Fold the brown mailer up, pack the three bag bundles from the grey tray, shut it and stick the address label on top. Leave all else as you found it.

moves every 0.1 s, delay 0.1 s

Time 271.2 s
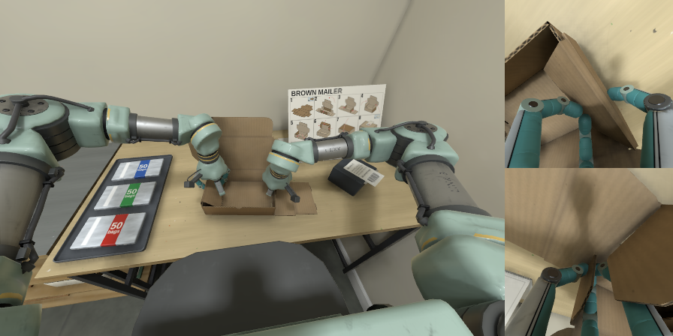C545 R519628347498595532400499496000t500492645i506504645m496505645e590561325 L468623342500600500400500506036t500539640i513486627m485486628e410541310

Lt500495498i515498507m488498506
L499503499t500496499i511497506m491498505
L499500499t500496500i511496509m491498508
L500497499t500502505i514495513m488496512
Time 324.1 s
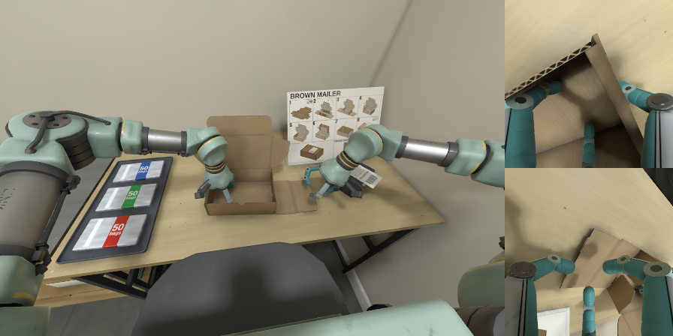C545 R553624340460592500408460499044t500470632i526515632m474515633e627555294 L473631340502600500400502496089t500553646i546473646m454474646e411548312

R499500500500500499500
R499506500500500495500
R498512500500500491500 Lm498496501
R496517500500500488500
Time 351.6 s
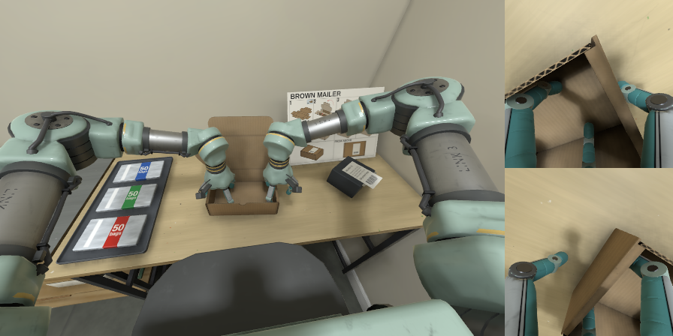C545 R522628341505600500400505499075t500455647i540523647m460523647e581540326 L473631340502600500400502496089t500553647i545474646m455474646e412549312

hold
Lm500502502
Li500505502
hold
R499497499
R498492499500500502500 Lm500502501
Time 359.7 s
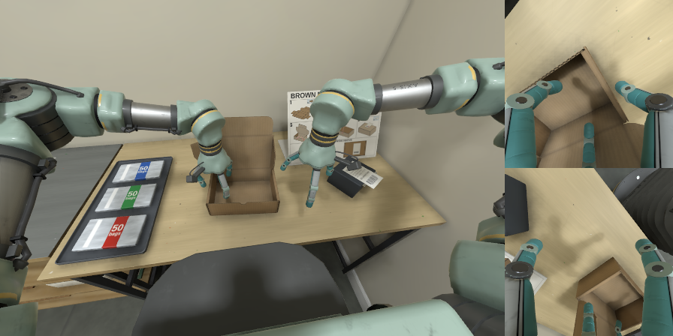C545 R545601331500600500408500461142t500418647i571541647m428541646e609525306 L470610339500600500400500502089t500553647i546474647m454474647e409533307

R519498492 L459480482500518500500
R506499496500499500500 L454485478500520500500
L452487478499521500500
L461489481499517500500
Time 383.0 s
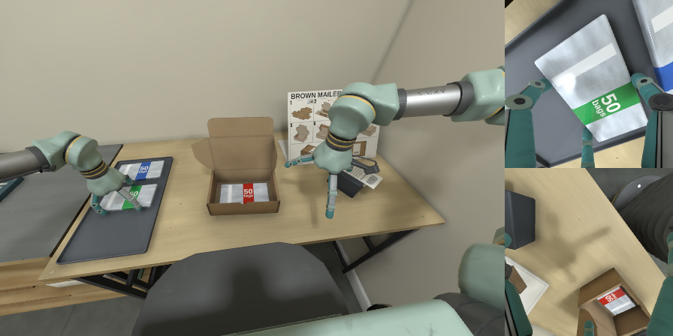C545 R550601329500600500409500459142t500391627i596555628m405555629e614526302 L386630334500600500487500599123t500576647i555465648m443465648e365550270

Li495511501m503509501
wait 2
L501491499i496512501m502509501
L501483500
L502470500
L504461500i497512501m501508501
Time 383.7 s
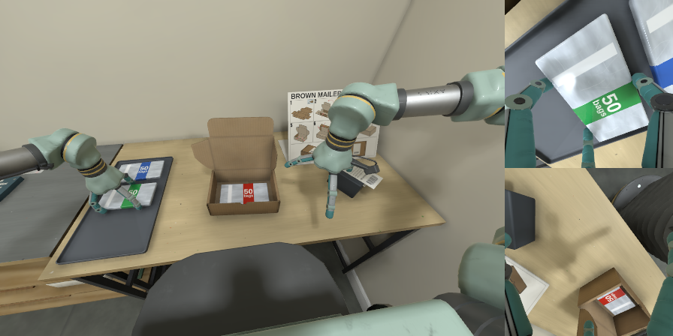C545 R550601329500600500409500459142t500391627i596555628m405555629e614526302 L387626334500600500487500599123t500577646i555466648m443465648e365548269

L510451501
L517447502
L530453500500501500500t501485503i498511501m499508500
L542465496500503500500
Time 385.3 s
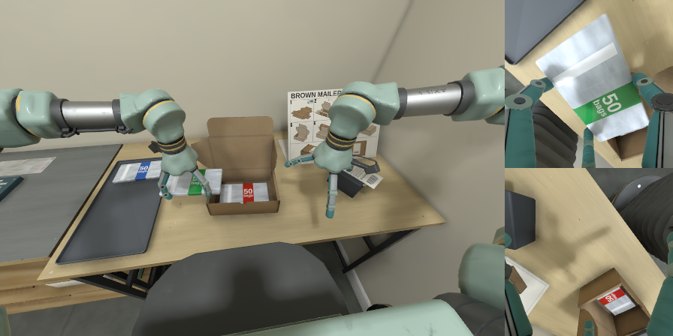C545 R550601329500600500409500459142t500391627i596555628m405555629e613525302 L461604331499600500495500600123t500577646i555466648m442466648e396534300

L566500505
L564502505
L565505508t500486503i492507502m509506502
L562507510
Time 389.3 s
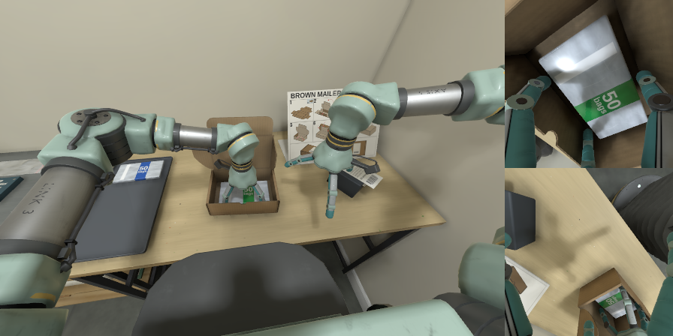C545 R550601329500600500409500459142t500391627i596555628m405555629e613525302 L492626336500600500495500600140t500584646i564461649m435461649e427550316

Lt500498501
Lt500498500
hold
hold
L499489499i501500500
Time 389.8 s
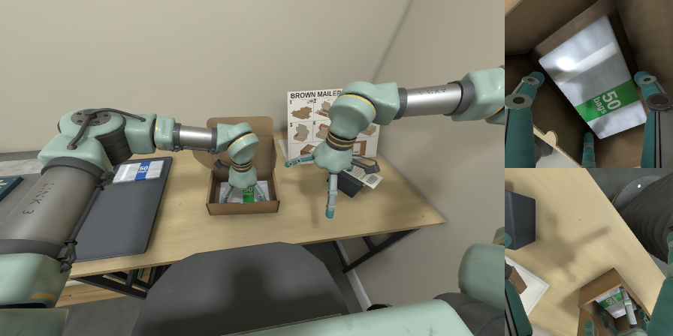C545 R550601329500600500409500459142t500391627i596555628m405555629e613525302 L492626336500600500495500600142t500581647i569460647m431460647e427550316

L499477499m499500500
L499462499
L497454497
L487455494
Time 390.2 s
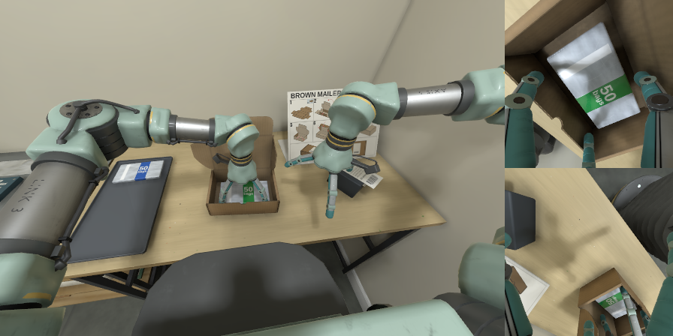C546 R550601329500600500409500459142t500391627i596555628m405555629e613525302 L492616336500600501495499600142t500581646i570460647m430460647e426543315

L474462491
L456474489
L443484488
L436492489
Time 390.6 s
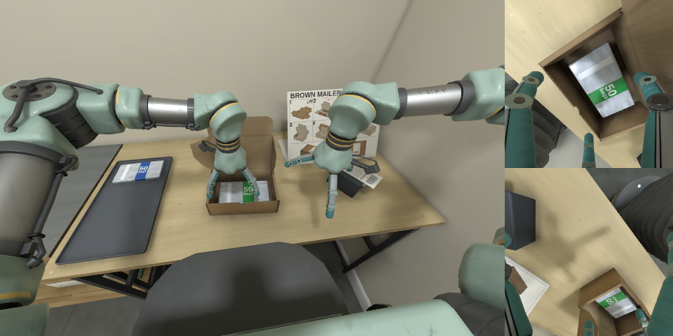C545 R550601329500600500409500459142t500391627i596555628m405555629e613525302 L479605333500600501495499600142t500581646i570460647m430460647e413535310

L434495491
L434497492
L434497493
L434498493
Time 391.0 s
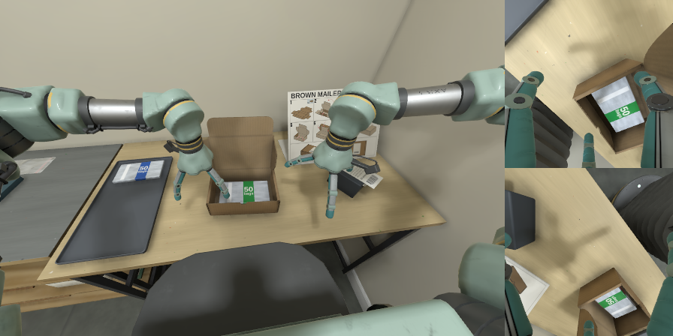C545 R550601329500600500409500459142t500391627i596555628m405555629e613526302 L454604331500600501495499600142t500581646i570460647m430460647e394535299

L434497494
L434498494e460497462
L435498497e465500464
L438500506500499500500e473501470
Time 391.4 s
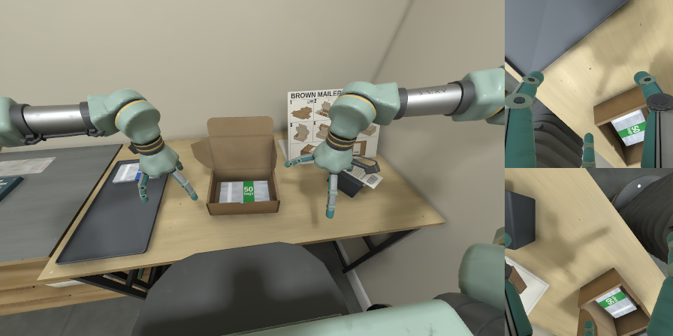C545 R550601329500600500409500459142t500391627i596555628m405555629e614526302 L434604329500600501496499600142t500581646i570460647m430460647e379534286

L442503516500497500500
L446505528500496500500
L449507536500495501500
L451508540500495501500
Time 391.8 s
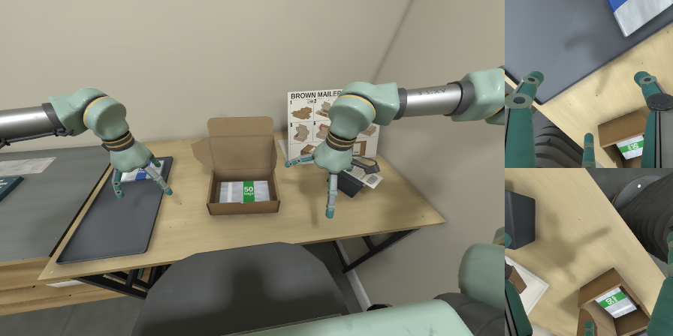C545 R550601329500600500409500459142t500391627i596555628m405555629e614526302 L412606340501600500491500600142t500581646i570460647m430460647e374536280

L451508542500495501500
L451507542500496501500
L451507542501496501500
L451508542501495501500
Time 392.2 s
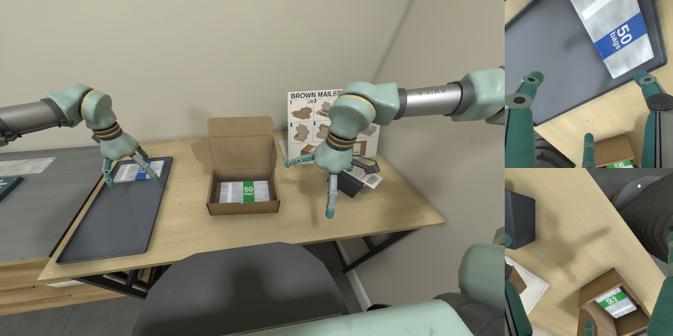C545 R550601329500600500409500459142t500391627i596555628m405555629e614526302 L397609353501600499486501599142t500581646i570460647m430460647e378539285

L454508539501495500500
L468505527
L485501513
L498499503501500501500
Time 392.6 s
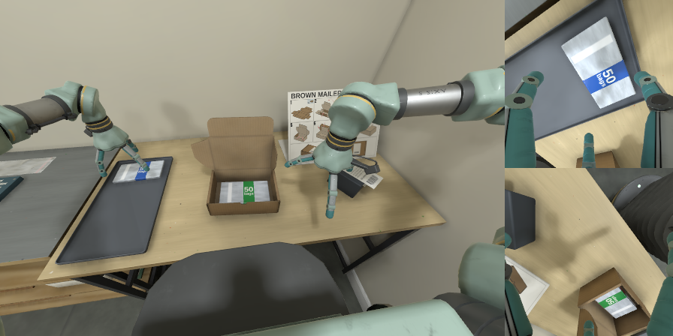C546 R550601329500600500409500459142t500391627i596555628m405555629e614526301 L384611363501600499482501598142t500581646i570460647m430460647e384543293

L501498499
hold
hold
hold
L502499499
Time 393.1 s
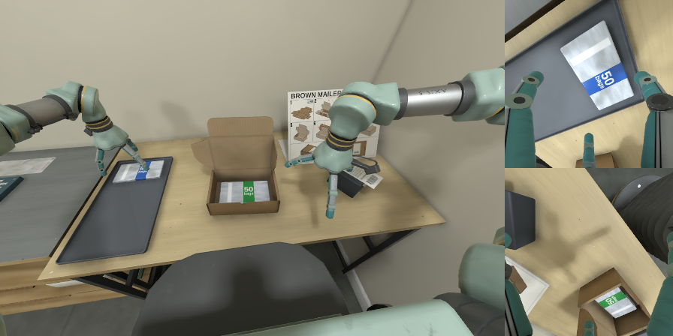C545 R550601329500600500409500459142t500391627i596555628m405555629e614526302 L384611364500600500482500598142t500581646i570460647m430460647e384543293

hold
hold
hold
hold
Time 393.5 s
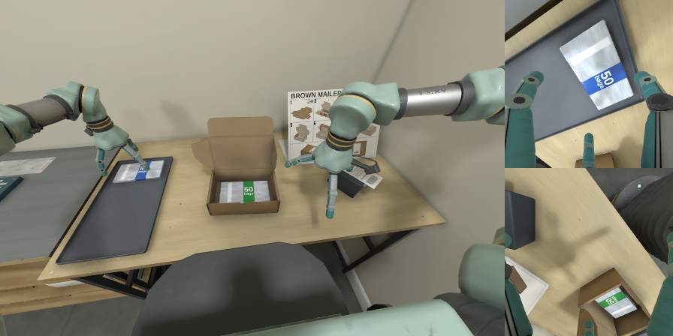C545 R550601329500600500409500459142t500391627i596555628m405555629e614526302 L385611364500600500482500598142t500581646i570460647m430460647e384543293

L499506500t500503499i503498499m497498499
L498514502
L496525505500501500500i502499499m498499499
L495531507
L495532506
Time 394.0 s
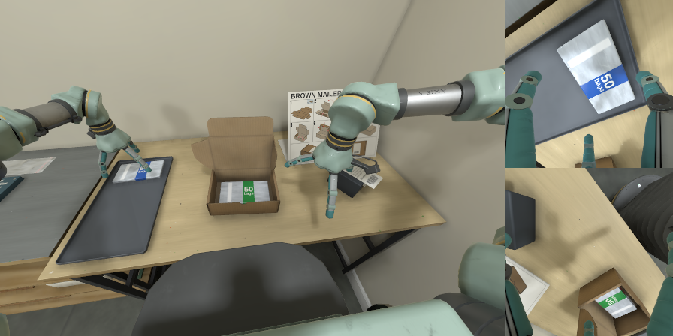C545 R550601329500600500409500459142t500391627i596555628m405555629e614526302 L383619365500600500483500598142t500584646i572458646m428458646e386548295

L496529503
L498524501501501500500
L500521499
L501514498
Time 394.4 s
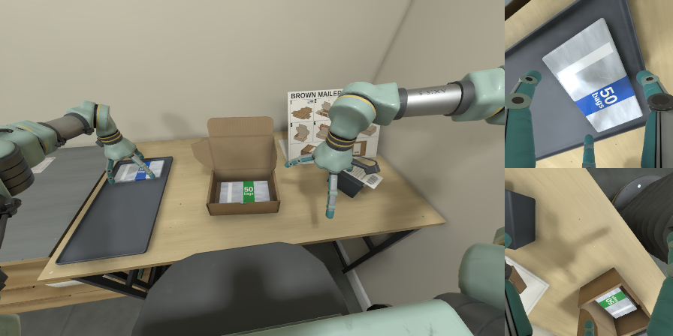C545 R550601329500600500409500459142t500391627i596555628m405555629e614526302 L382628367501600500484500599142t500584646i572458646m428458646e388554297

hold
hold
hold
hold
hold
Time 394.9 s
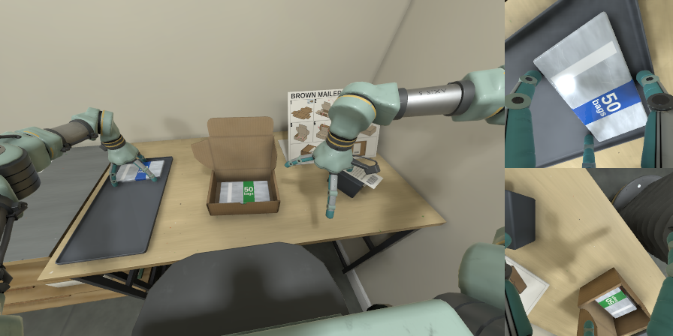C545 R550601329500600500409500459142t500391627i596555628m405555629e614526302 L382630367501600500484500599142t500584646i572458646m428458646e388556297

L500498498
L500497498
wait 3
L501499498t500494501i496502501m504503501
Lt500492501m505503501
hold
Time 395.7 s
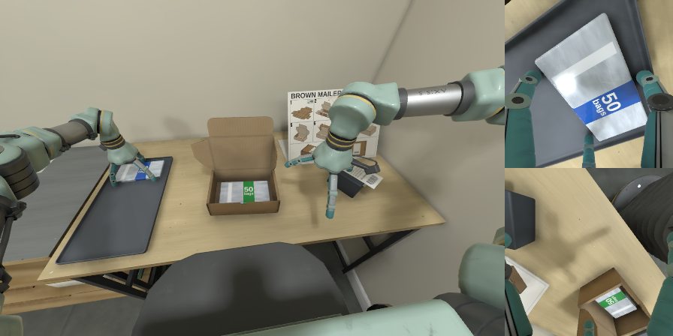C545 R550601329500600500409500459142t500391627i596555628m405555629e614526302 L382630367501600500484500599142t500580646i570459646m430460647e388555297

Li496502500m504502500
Lt500503500i496502500m504502500
Li496502500
Li496502500m499499500
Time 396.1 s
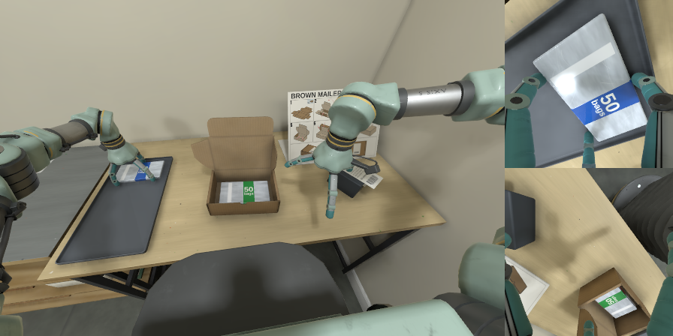C545 R550601329500600500409500459142t500391627i596555628m405555629e614526302 L382630366501600500484500599136t500580646i563463647m435462647e388555297

Li496502500
Li497502500
Li497503500
Li497503500
Li497503500
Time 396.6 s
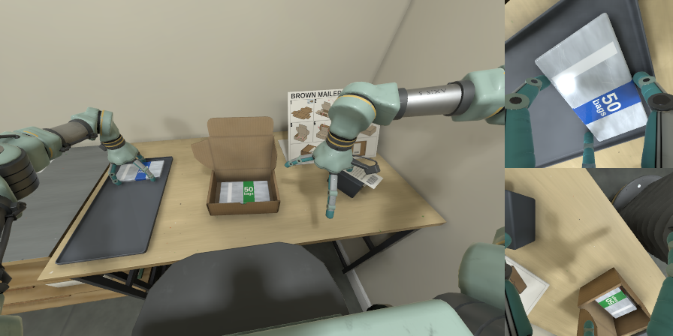C545 R550601329500600500409500459142t500391627i596555628m405555629e614526302 L382630366501600500484500599135t500580647i560465647m433461647e388555297

Lt500496501i498501501m503502501
Lt500491502i493504501m508505502
Lt500487503i488507502m514508504
Lt500488503i487509502m513508503
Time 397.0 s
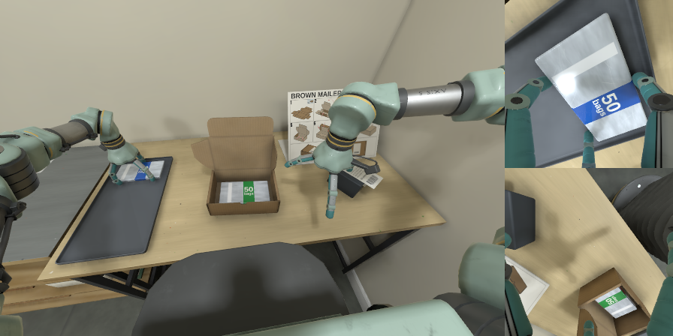C545 R550601329500600500409500459142t500391627i596555628m405555629e614526302 L382630366501600500484500599126t500577647i556466647m439463648e388555297

Lt500487502i489510501m510508502
Lt500486502m505508501
Lt500487502i493511500m503507500
hold
Li495512500m503508500
hold
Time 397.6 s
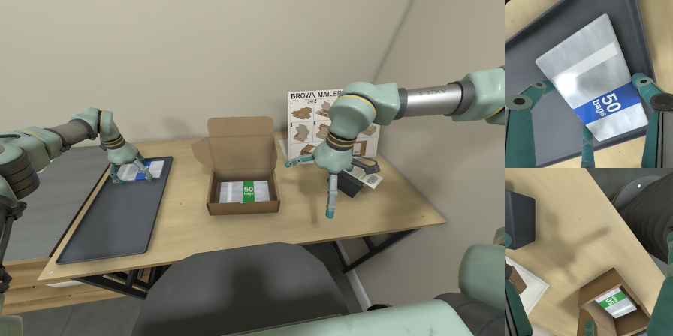C545 R550601329500600500409500459142t500391627i596555628m405555629e614526302 L382630366500600500484500599121t500577646i553467647m443465648e388555297

L500497498500500500500
L500491498t500486503i496513501m501507501
L501483498
L502471499
L504462500
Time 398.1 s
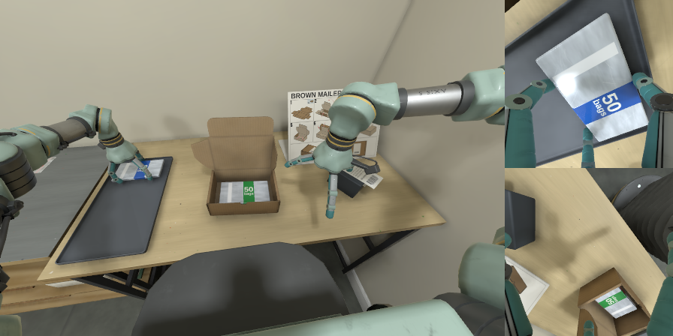C546 R550601329500600500409500459142t500391627i596555628m405555629e614526302 L382626366500600500484500599121t500577646i553467648m443465649e387553297

L509452500i496513500m500507500
L515448499
L524453491500501500500
L531464480500502500500m499507501
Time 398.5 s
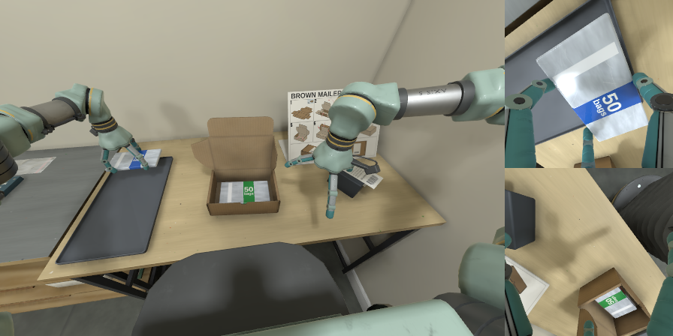C546 R550601329500600500409500459142t500391627i596555628m405555629e614526302 L387610366500600500484500599121t500578646i553468648m443465648e387543295

L538479467500503500500
L542489458500503500500
L545495453500504500500t501485503i497512500m499508500
L546496451499504500500
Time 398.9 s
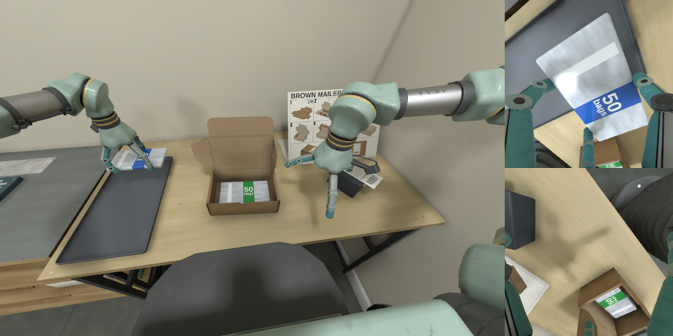C545 R550601329500600500409500459142t500391627i596555628m405555629e614526302 L401604354500600501488499599122t500578646i553468648m443466649e379537286

L546497451499504499500
L546497451499504499500
L547497454500504499500
L549497458500504500500
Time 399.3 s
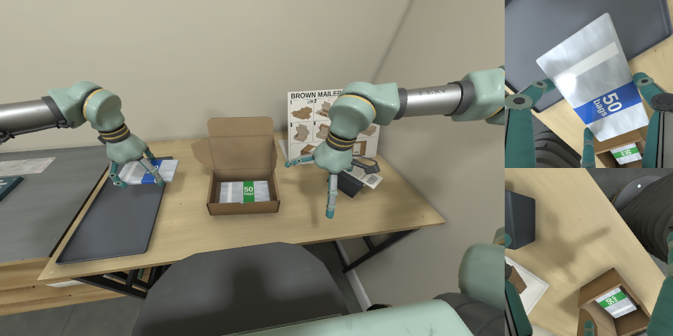C545 R550601329500600500409500459142t500391627i596555628m405555629e614526302 L417604337500600501493499600122t500578646i553468648m442466649e375535281

L553498469e512495513
L558499480499502499500
L562500493499501499500
L565500500t501484503m498507500
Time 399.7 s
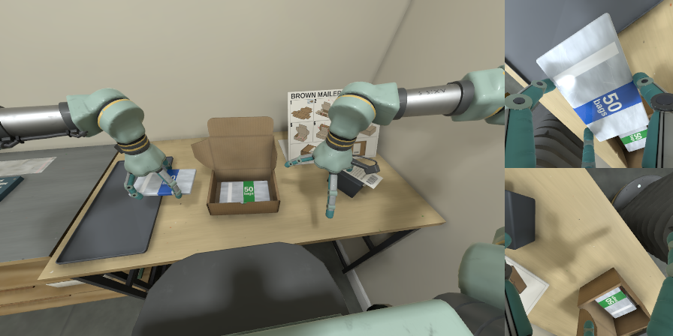C545 R550601329500600500409500459142t500391627i596555628m405555629e614526302 L439604329500600500495500600122t500578646i553468648m442466649e380534287

L566500504
L566500504
L566500504
L566500504
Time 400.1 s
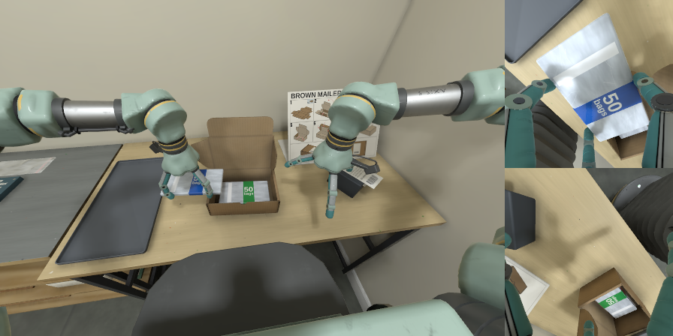C545 R550601329500600500409500459142t500391627i596555628m405555629e613526302 L459604331500600500495500600122t500578646i553468648m442466649e396534300

L565501505
L563502506t501483503
L563504509
L560506510
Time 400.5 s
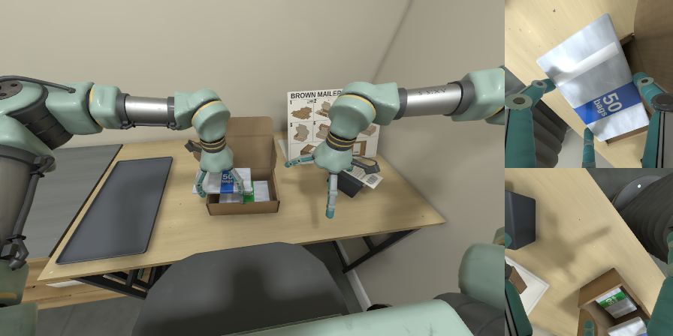C545 R550601329500600500409500459142t500391627i596555628m405555629e613525302 L482605333500600500495500600122t500578646i553468648m442466649e416535310

L543505508
L521503503
hold
hold
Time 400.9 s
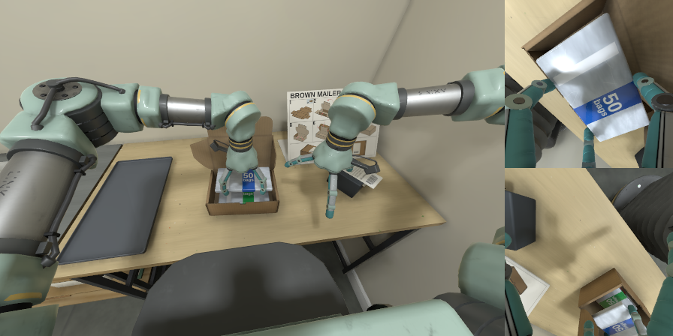C546 R550601329500600500409500459142t500391627i596555628m405555629e613525302 L492607335500600500495500600122t500578646i553468648m442466649e426537314

hold
hold
hold
hold
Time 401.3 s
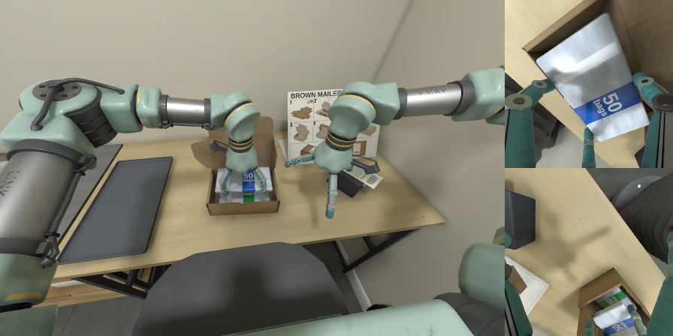C545 R550601329500600500409500459142t500391627i596555628m405555629e613525302 L493607335500600500495500600122t500578646i553468648m442466649e426537314

L498499500
hold
hold
hold
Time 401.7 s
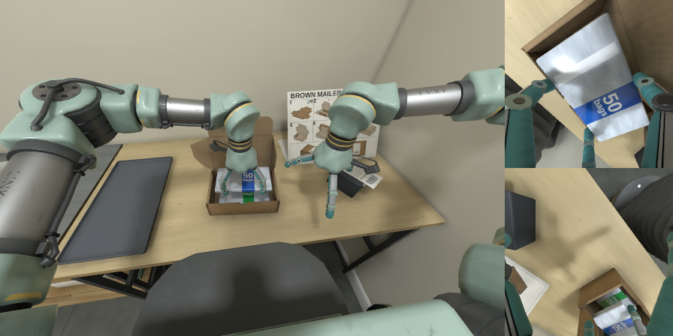C545 R550601329500600500409500459142t500391627i596555628m405555629e613525302 L492607336500600500495500600122t500578646i553468648m442466649e426537314

hold
L500508499
L500518500
L499529500
L499531501
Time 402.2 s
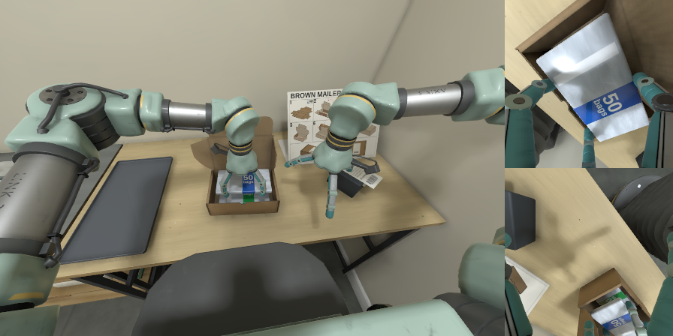C545 R550601329500600500409500459142t500391627i596555628m405555629e613525302 L492613336500600500496500600122t500578646i553468648m442466649e426541315

L499529500
L499523499
L499513498
hold
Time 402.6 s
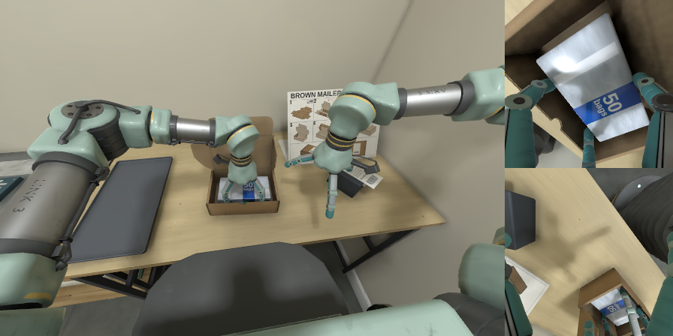C546 R550601329500600500409500459142t500391627i596555628m405555629e613525302 L492622336500600500495500600122t500578646i553468648m442466649e427547315

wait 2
Lt501488503i498508500m500504500
Lt500496501i499503500m500502500
Lt500501500i501500500m499500500
L499499499t500502500i502499500m498499500
Lt500503500i504499500m496498500
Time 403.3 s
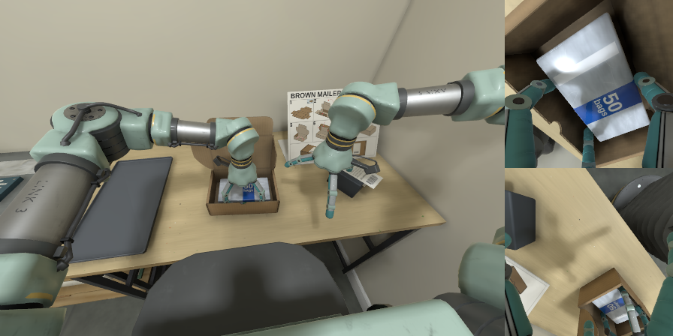C545 R550601329500600500409500459142t500391627i596555628m405555629e613525302 L492622336500600500495500600125t500580646i554467648m441465648e427547315

Lt500503499i504498500m495498500
Lt500504500i514493500m491495499
Lt500501501
Lt500498502i510496499m495497499
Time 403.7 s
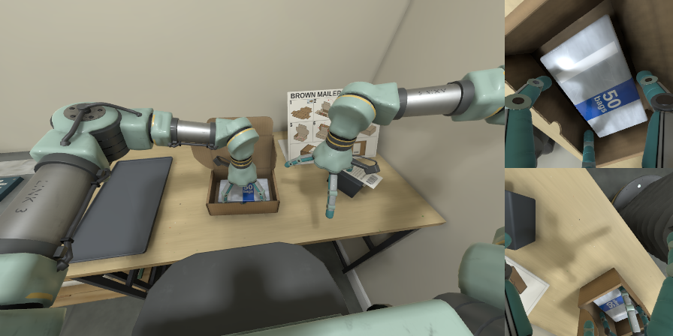C545 R550601329500600500409500459142t500391627i596555628m405555629e613525302 L492622336500600500495500600142t500584645i566461648m433461648e427547315

Lt500497501i504499499m498499499
hold
Lt500499500
hold
Lm499500500
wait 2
R499496499 L500496499
R499491499e498493502 L500490499e503491500
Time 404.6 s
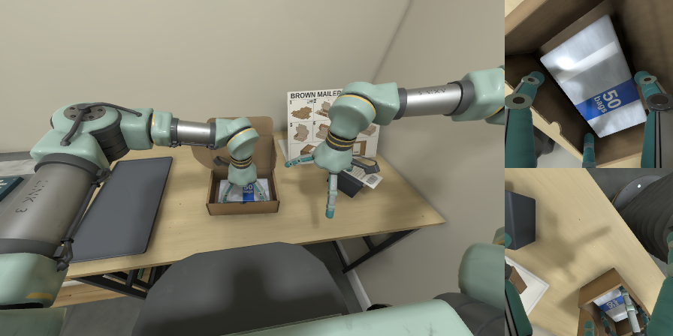C545 R550601329500600500409500459142t500391627i596555628m405555629e613525302 L492622336500600500495500600142t500581646i569460647m430460647e427547315

R499482499e498484502 L500482499e502482500
R499473498e498476502 L499473499e502474500
R499467498e498472501 L499467498e501471500
R499468498e498473501 L499468498e501472500
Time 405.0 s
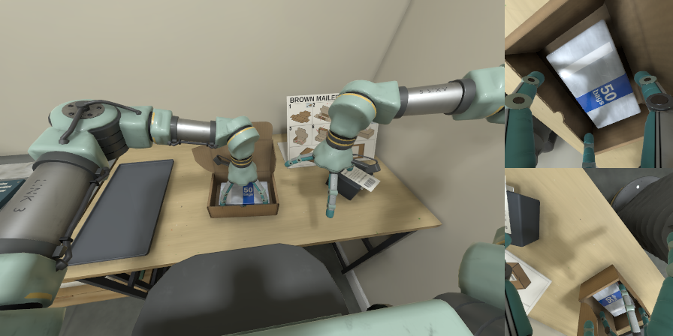C545 R550600329500600500409500459142t500391627i596555628m405555629e613525302 L492621336500600500495500600142t500581647i569460647m430460647e427546315

R499471499e498474502 L499472499e501475500
R499473499e498475502 L499474499e501476501
R499475499e498476503 L499476499e501477501
R499480499e498479504 L499481499e502481501
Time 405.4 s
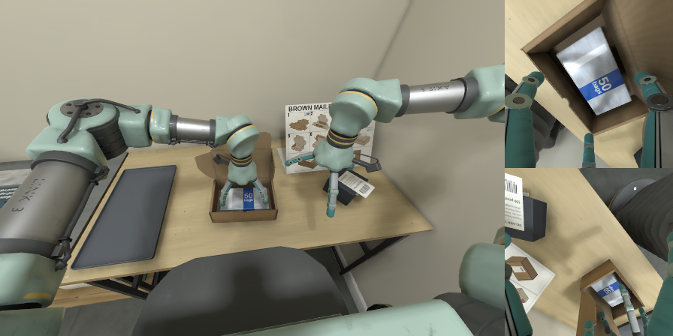C545 R550599329500600500409500459142t500391627i596555628m405555629e613525301 L492621336500600500495500600142t500581646i569460647m430460647e427545315

hold
L499496499
hold
L499498499
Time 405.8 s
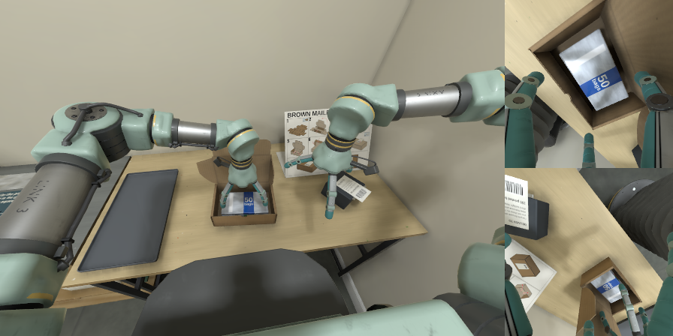C545 R550601329500600500409500459142t500391627i596555628m405555629e613526302 L492623336500600500496500600142t500581647i569460647m430460647e427547315

hold
hold
R498500497500496499500t500505505i495497504m505497504 L491498495
R496503495500491499500 L481497492
R493506493500485500500t500505504i495497504m505497504 L468497487
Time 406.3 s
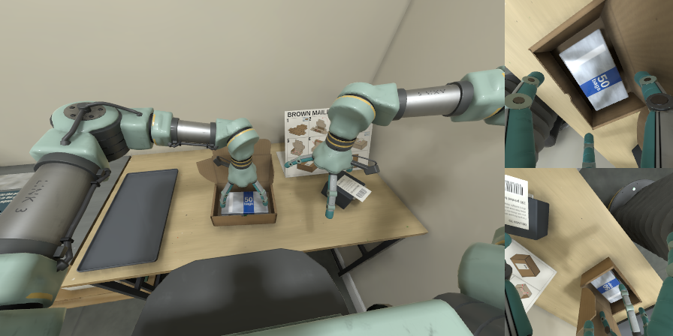C545 R550601329500600500410500457142t500393629i594554630m407554630e612526302 L491623336500600500495500600142t500581647i569460647m430460647e424546315

R490508492500481500500i496498503m504498503 L459497484
R489509491500478500500i498499501m501499501 L455497482
R489509491500477500500 L455497483500499500500
R489510491500477500500 L459497488500496501500
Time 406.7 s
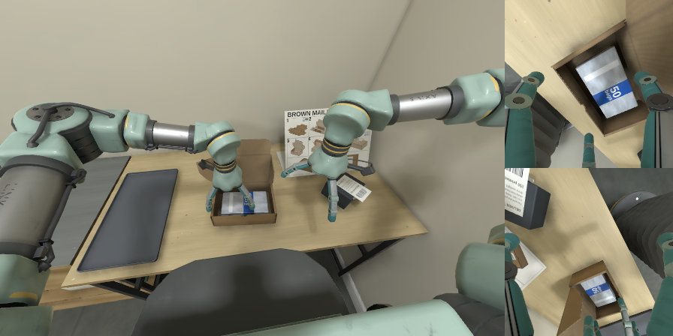C545 R547604327500600500422500438142t500397632i589551633m411551633e611527305 L478622331501600500495500600142t500581647i569460647m430460647e410545310

R490510491500477500500 L465498494500492501500
R490510491500477500500 L470498500500488501500
R490510491500478500500 L473498503499485500500
R490509491500478500500e488500509 L474498505499484500500
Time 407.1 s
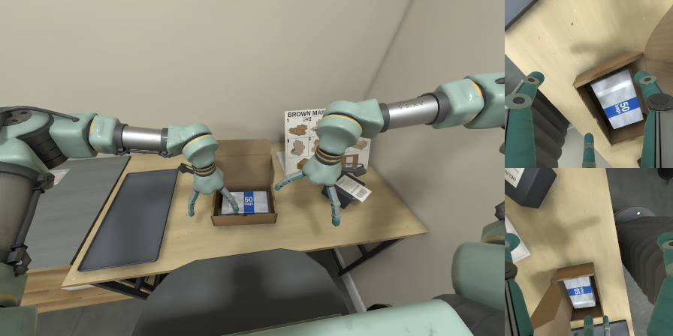C545 R544608324500600500442500418142t500397632i589551633m410551633e608528308 L466622329500600501485499599142t500581647i569460647m430460647e401545305

R490509491500478500500e488499509 L475498506500483500500
R490509491500477500500 L475498507500483500500
R489510491500477500500 L475498507500483500500
R489510491500478500500 L475498506500483500500
